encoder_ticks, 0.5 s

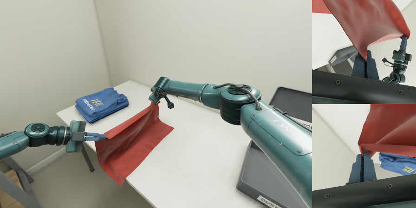R joints 86 13 -105 43 -115 42 8, 764 -155 1036, 70 -2 -71, -45 76 -47, 3. L joints 70 49 -90 83 143 -38 50, 546 122 1012, 22 -85 -49, 72 -20 67, 2. Torso joints 503. Base. Head -11 34. Camera 116 -18 1449, 81 -16 -57, -20 -98 0
3025,2194,858,2540,739,2525,2142,3,2845,2602,1021,2988,3671,1610,2616,2,503,0,0,2048,1917,2440

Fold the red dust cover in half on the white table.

3025,2194,857,2541,737,2524,2144,6,2847,2603,1019,2988,3670,1610,2618,0,503,0,0,2048,1916,2442
